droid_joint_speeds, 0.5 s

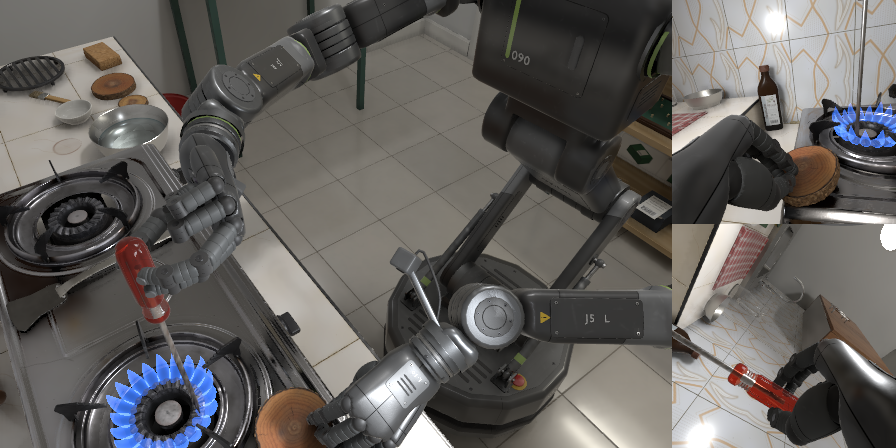R joints 85 4 -58 42 -69 23 42, 785 53 343, 98 21 -3, -21 98 1, 17, tips 15 31 124, 23 63 126, 6 63 125, -10 43 56, -22 41 51. L joints 61 38 -65 85 14 -39 91, 690 169 101, 49 -42 -77, -87 -32 -38, 0, tips 14 -43 123, 22 -52 126, 4 -50 125, -13 -51 122, -28 -53 109. Torso joints 265. Base. Camera 837 375 683, -45 -54 -72, -77 64 -1

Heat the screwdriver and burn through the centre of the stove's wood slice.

[0.05, -0.05, 0.03, 0.12, 0.08, 0.21, -0.01, 0.97, 0.000, 0.000, 0.000, 0.000, 0.000, 0.000, 0.000, 0.000, 0.000, 0.000, 0.000, 0.000, 0.000, 0.000, 0.000, 0.00, 0.00, 0.00, 0.00, 0.00, 0.00, 0.00, 1.00, 0.000, 0.000, 0.000, 0.000, 0.000, 0.000, 0.000, 0.000, 0.000, 0.000, 0.000, 0.000, 0.000, 0.000, 0.000, 0.000, 0.000, 0.000, 0.000]
